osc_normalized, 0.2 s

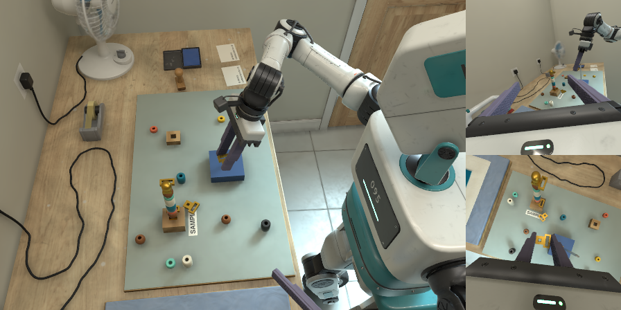R 435 -208 204, 34 7 -94, 18 -98 -1, 38. L 424 175 293, 56 -83 -7, -83 -55 -6, 128. Base. Camera 488 386 1015, -7 -60 -80, -99 11 1

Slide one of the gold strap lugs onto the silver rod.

[-0.024, -0.267, 0.130, -0.007, 0.001, -0.105, 0.56, 0.000, 0.000, 0.000, 0.000, 0.000, 0.000, -1.00, 0.000, 0.000, 0.000]
